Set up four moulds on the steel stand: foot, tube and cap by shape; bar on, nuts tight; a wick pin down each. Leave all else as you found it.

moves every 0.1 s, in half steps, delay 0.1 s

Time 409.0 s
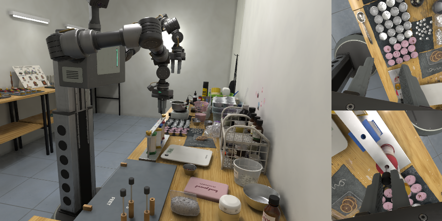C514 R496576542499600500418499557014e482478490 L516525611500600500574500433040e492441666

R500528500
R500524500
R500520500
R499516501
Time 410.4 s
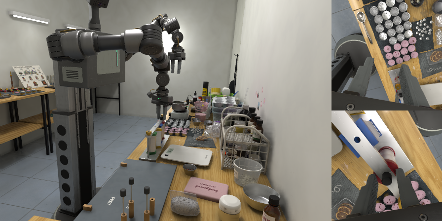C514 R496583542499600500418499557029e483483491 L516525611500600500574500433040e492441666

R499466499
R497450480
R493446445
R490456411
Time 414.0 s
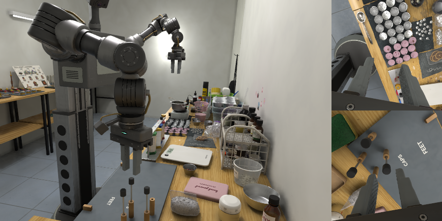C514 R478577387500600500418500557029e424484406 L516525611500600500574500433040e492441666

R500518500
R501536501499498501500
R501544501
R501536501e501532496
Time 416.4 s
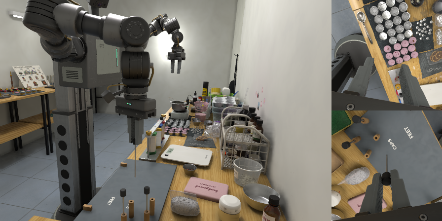C514 R480559402500600499418501557014e421475406 L516525611500600500574500433040e492441666

R511476613e523470517
R513478615e527476518
R513480615e535472524
R513482617e542464531
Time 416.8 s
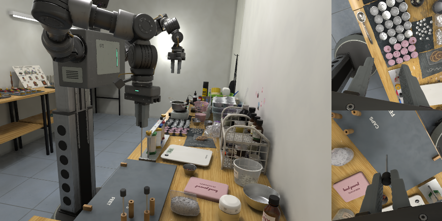C514 R482554424500600499418501557014e425469409 L516525611500600500574500433040e492441666

R513484617503500500500e547468535
R513486617e551478537
R513486615e555482541
R513488615e561484547
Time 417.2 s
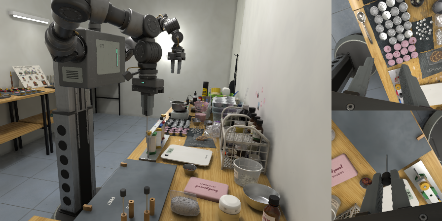C514 R484551447500600500418500557014e434463416 L516525611500600500574500433040e492441666

R513490615e562482554
R513490615
R513492615
R513494615
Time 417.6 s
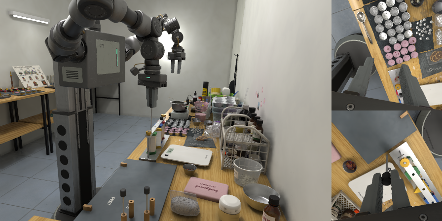C514 R487549470500600500418500557014e446459427 L516525611500600500574500433040e492441666

R513494615
R513494615503500500500e558488581
R511496616
R511500613
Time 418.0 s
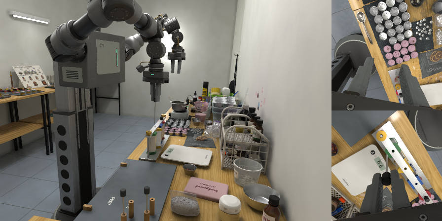C514 R490548494500600500418500557014e459457442 L516525610500600500574500433040e492441666

R511504613
R513510612
R513518609e543510596
R509528582
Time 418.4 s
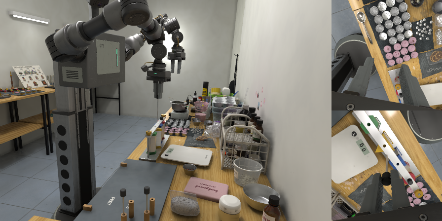C514 R492549517500600501418500557014e470458460 L516525611500600500574500433040e492441666

R506532551
R501524521
hold
hold
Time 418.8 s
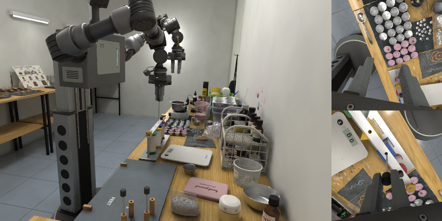C514 R493554526500600501418500557014e475461472 L516525611500600500574500433040e492441666

hold
hold
R500502500
R500504500500500497500
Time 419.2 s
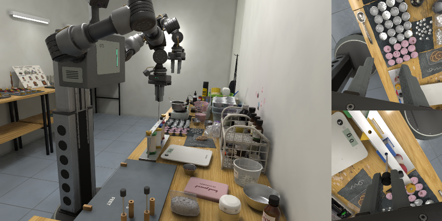C514 R493554526500600501418500557014e475461472 L516525611500600500574500433040e492441666

R499508499
R499510499
R499516499
R500520500
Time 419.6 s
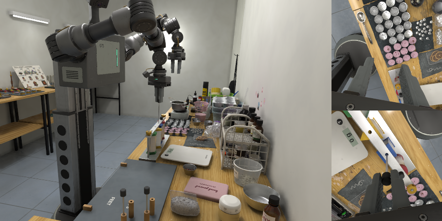C514 R493557526501600501418501557014e476463472 L516525611500600500574500433040e492441666

R500528500
R500536500
R500544500
R500550500
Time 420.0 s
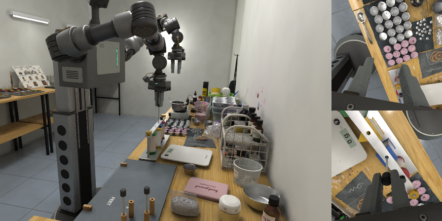C514 R493562526501600501418501557014e477467472 L516525611500600500574500433040e492441666

R500552500
R500552500
R499548499e508532508
R500542500
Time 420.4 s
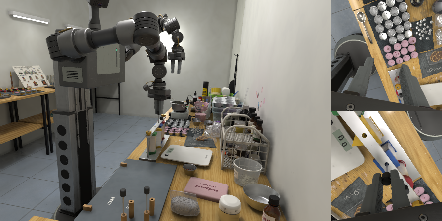C514 R493573526501600501418501557014e479475473 L516525611500600500574500433040e492441666

R500534500
R500528500
R499524499
R500522500
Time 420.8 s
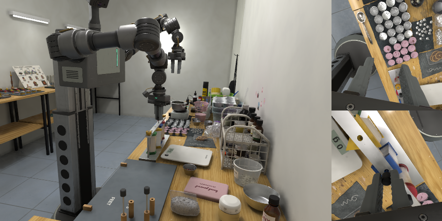C514 R493580526501600501418501557014e480480474 L516525611500600500574500433040e492441666

R500516500
R500512500
R500504500
hold
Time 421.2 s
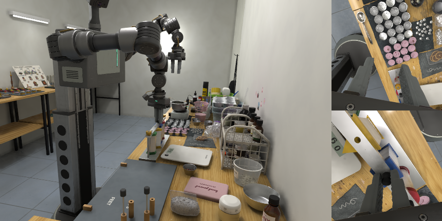C514 R493583526501600501418501557014e481483474 L516525611500600500574500433040e492441666

hold
R500498500500500500516
hold
hold
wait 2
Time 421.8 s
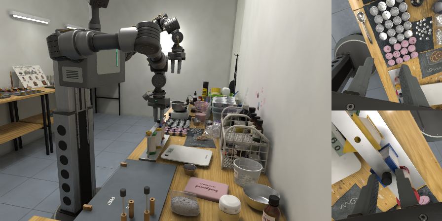C514 R493583526501600501418501557030e481483474 L516525611500600500574500433040e492441666

hold
R500488500
R500466500
R499450479
R497446441
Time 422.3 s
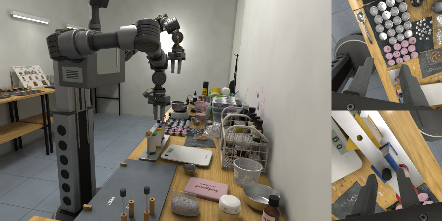C514 R493579526501600501418501557030e480481474 L516525611500600500574500433040e492441666

R496454405e465454414
R496470388e457464404
R497484381e453480402
R497490378e449488404
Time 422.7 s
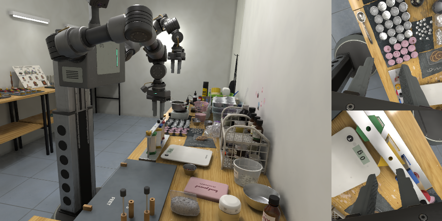C514 R492571507502600501418501557030e474472459 L516525610500600500574500433040e492441666

R496492380
R496494380499500501500
R496496380
R497498381
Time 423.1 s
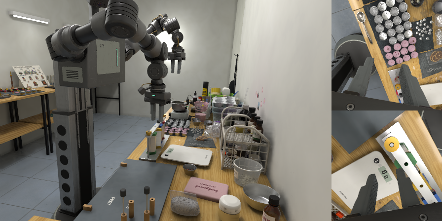C514 R492569483501600501418500557030e463471439 L516525611500600500574500433040e492441666

R497498381e438496435
R497500378e439496442
R496500380e441496449
R497502381
